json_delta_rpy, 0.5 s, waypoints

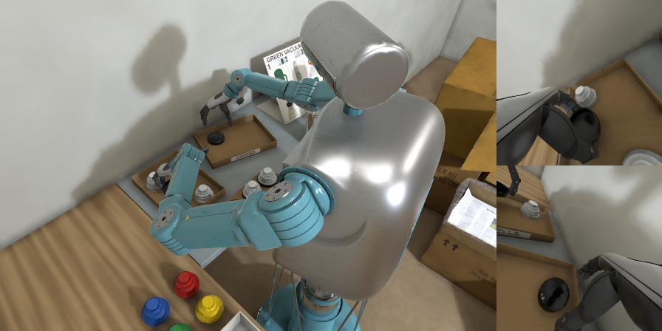R 639 -270 933, -2 4 -100, 87 49 0, 89, tips 16 -5 124, 21 98 125, 4 99 125. L 558 82 912, 1 -6 -100, -97 -23 0, 69, tips 14 -6 124, 21 -89 125, 4 -90 125. Base. Camera -115 601 1796, 41 -59 -70, -83 -56 -1

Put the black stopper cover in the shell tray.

{"right": {"position": {"x": -0.2, "y": 0.2, "z": -0.4}, "rotation": {"roll": 0.5, "pitch": 0.3, "yaw": -0.1}, "grip": 0.93, "index": {"index_x": 0.0, "index_y": -0.1, "index_z": 0.0}, "middle": {"middle_x": 0.1, "middle_y": 0.2, "middle_z": 0.0}}, "left": {"position": {"x": 2.1, "y": 0.9, "z": -6.9}, "rotation": {"roll": 1.4, "pitch": -1.0, "yaw": 0.0}, "grip": 0.56, "thumb": {"thumb_x": 1.0, "thumb_y": -16.9, "thumb_z": -0.9}, "index": {"index_x": -0.7, "index_y": 10.9, "index_z": 0.0}, "middle": {"middle_x": -0.2, "middle_y": 7.1, "middle_z": -0.6}}, "base": {"forward": -0.2, "left": -0.4, "turn_left": 0.0}}
